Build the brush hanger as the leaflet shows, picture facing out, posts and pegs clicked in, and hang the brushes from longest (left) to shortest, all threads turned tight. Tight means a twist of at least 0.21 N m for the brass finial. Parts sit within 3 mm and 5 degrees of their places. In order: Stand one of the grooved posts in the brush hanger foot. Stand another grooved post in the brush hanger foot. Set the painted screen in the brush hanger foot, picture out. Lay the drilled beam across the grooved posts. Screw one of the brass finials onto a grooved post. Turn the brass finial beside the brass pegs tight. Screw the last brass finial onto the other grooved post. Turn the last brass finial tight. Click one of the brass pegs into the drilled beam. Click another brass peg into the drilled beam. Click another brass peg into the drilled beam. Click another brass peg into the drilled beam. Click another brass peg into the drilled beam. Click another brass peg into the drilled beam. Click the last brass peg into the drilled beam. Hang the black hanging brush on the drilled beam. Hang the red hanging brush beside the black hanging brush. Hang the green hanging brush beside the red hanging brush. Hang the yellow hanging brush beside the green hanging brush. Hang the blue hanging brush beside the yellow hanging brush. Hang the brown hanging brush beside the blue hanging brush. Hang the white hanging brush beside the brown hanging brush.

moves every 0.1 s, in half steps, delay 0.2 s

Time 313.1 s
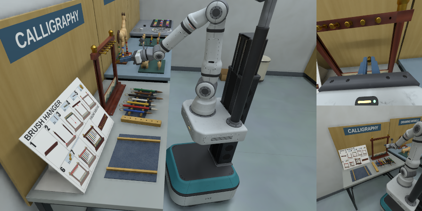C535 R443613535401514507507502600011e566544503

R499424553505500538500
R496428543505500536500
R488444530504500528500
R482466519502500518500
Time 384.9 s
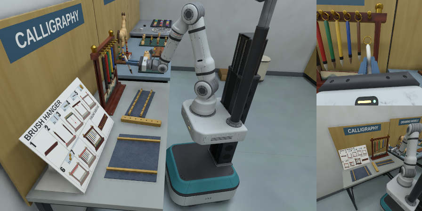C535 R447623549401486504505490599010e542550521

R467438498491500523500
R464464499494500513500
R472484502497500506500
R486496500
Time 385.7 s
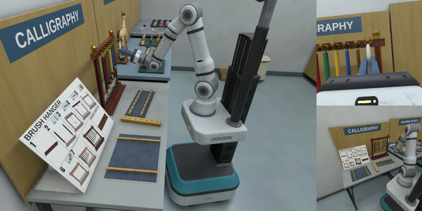C535 R439608548406466507507500600010e539551519

R476502503
R466502503
R464504503
R474506502
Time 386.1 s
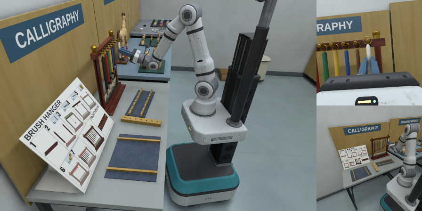C535 R436608549406466507507500600010e537552520

R486512502
R496506501
hold
hold
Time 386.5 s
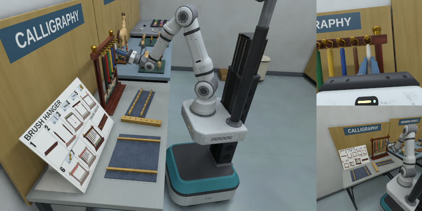C535 R431609549406466507507500600010e533553521

hold
R500500500500500500520
hold
hold
hold
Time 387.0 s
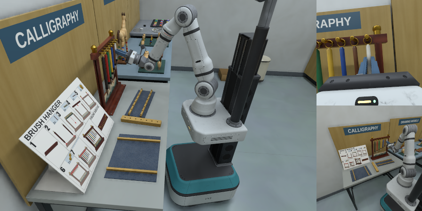C535 R431610549406466507507500600021e533553521

hold
hold
R506502499
R514504500
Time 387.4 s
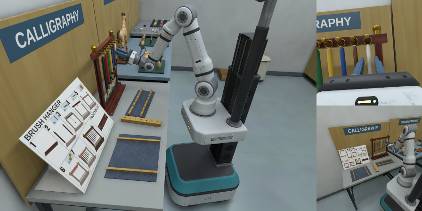C535 R431610549406466507507500600030e533553521

R528508498
R544510498
R560512496
R570508496
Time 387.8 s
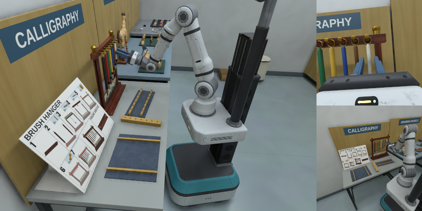C535 R436611549406466507507500600030e535553521

R568506495
R558502496
R540500496
R520500497
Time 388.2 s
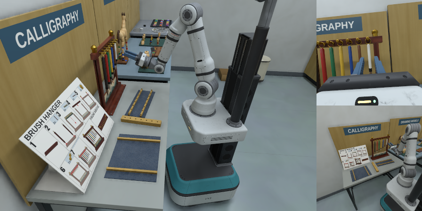C535 R450613548406466507507500600030e541551520

hold
hold
hold
hold
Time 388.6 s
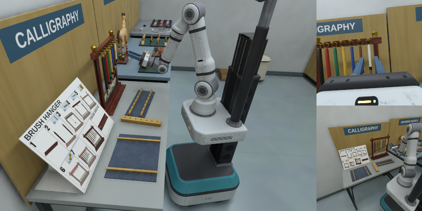C535 R452613547406466507507500600030e543550520

hold
hold
hold
hold
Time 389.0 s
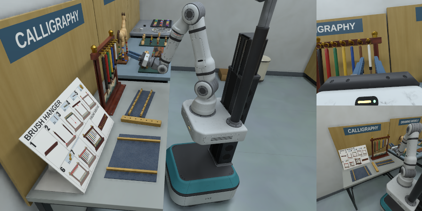C535 R452613547406466506507500600030e542550520

hold
hold
hold
hold
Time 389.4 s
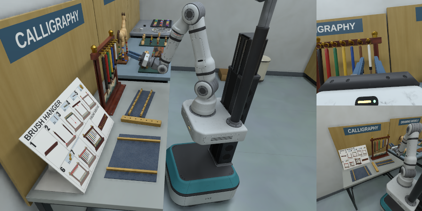C535 R452613547406466506507500600030e542550520

done
